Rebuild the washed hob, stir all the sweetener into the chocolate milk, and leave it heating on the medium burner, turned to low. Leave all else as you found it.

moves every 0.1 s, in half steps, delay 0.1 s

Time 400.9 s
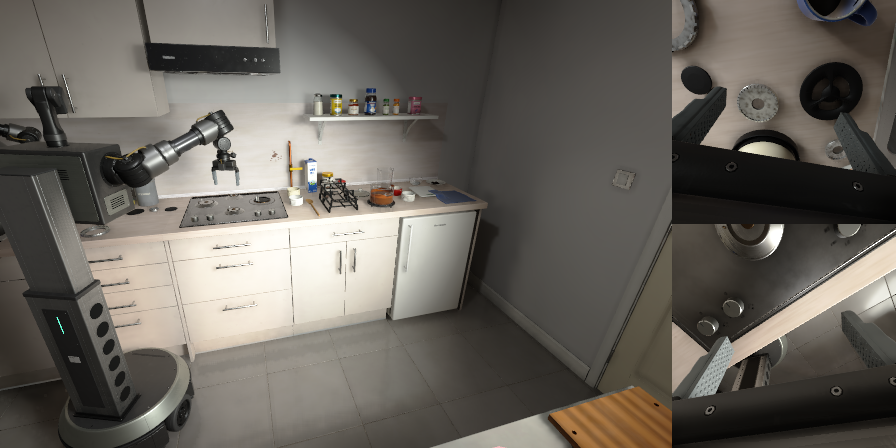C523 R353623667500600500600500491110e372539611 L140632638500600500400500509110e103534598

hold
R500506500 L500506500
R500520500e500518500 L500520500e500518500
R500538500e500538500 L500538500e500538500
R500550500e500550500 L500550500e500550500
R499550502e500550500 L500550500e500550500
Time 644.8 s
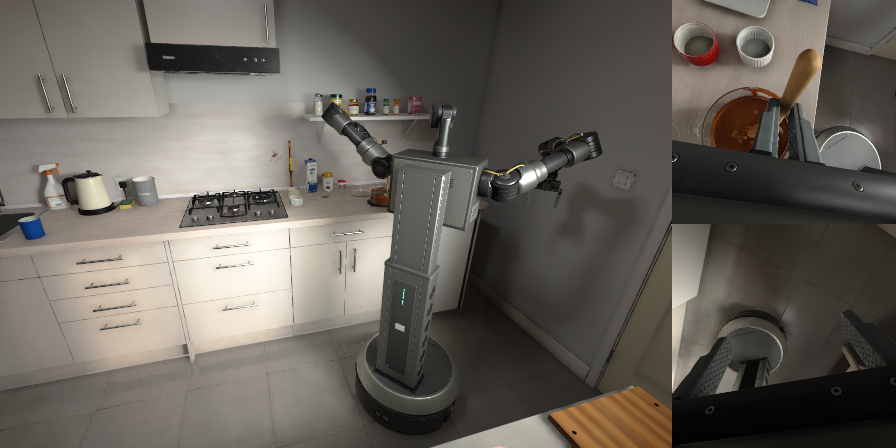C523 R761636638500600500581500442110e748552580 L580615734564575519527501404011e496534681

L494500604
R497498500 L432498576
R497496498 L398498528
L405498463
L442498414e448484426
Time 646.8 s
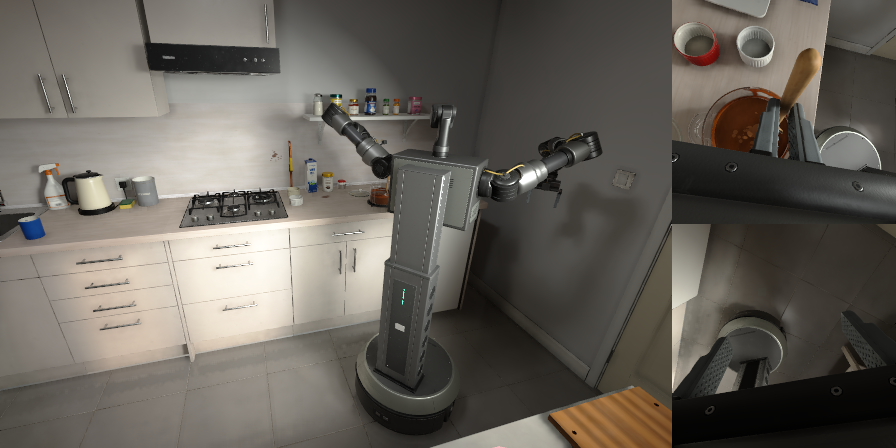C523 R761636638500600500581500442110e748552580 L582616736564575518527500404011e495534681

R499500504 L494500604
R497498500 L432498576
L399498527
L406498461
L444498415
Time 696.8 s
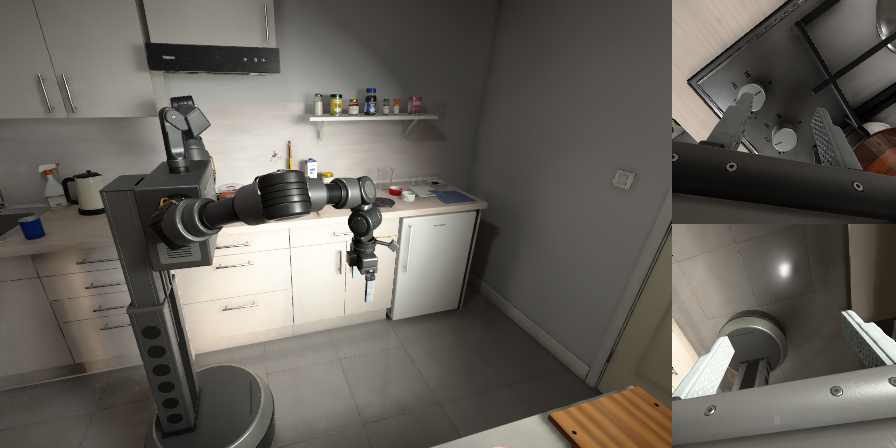C523 R518636450500600500525500403110e471552413 L306650671480597513553500585061e325524639

L425470519
L457482510500500500500
L479492504
hold
hold
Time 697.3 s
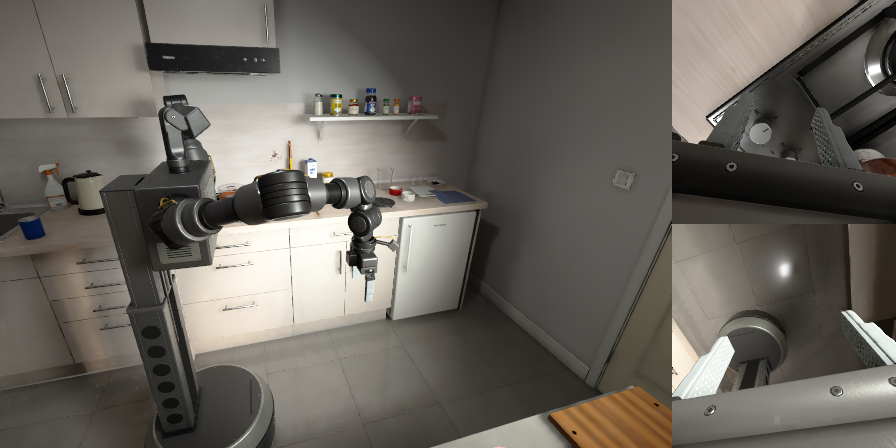C523 R518636450500600500525500403110e471552413 L292645674480597513553500585061e319523635

hold
hold
hold
hold
hold
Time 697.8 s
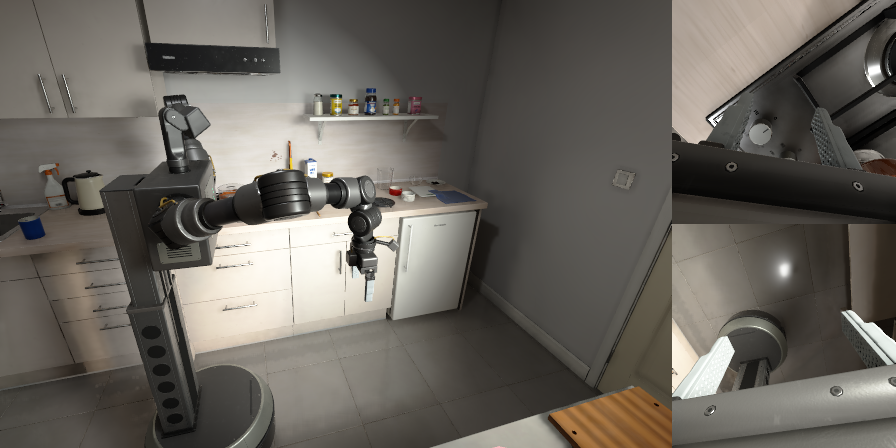C523 R518636450500600500525500403110e471552413 L292645675480597513553500585061e319523635

hold
hold
hold
hold
hold
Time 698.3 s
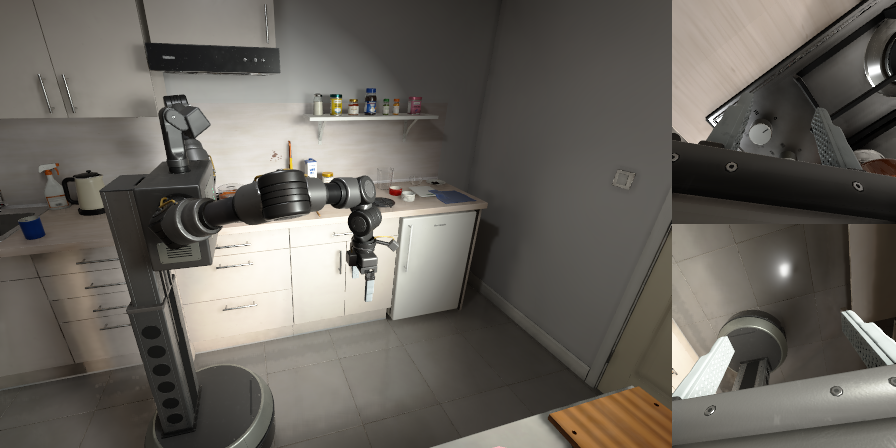C523 R518636450500600500525500403110e471552413 L292645675480597513553500585061e319523635

hold
hold
hold
hold
hold
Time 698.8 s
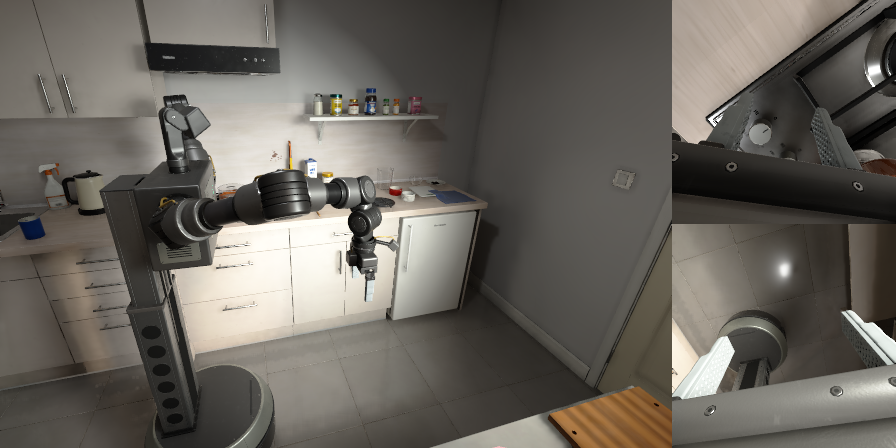C523 R518636450500600500525500403110e471552413 L292645675480597513553500585061e319523635

done
